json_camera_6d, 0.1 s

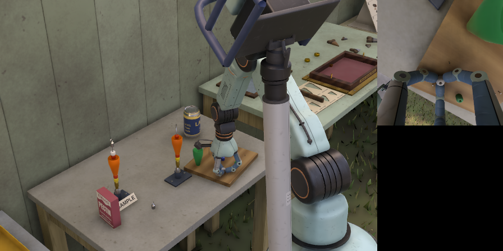R 124 166 1838, 2 85 52, 52 -46 72, 12, tips 0 -13 132, 13 7 132, -12 7 132. Base. Camera 1119, -2 -85 -52
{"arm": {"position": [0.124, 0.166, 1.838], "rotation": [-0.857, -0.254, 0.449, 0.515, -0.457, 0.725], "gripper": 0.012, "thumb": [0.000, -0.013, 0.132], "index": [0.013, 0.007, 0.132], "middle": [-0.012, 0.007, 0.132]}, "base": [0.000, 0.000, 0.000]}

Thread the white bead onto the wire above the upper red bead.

{"arm": {"position": [0.124, 0.159, 1.834], "rotation": [-0.857, -0.254, 0.449, 0.515, -0.457, 0.725], "gripper": 0.000, "thumb": [0.000, -0.011, 0.130], "index": [0.009, 0.005, 0.129], "middle": [-0.009, 0.005, 0.131]}, "base": [0.000, 0.000, 0.000]}
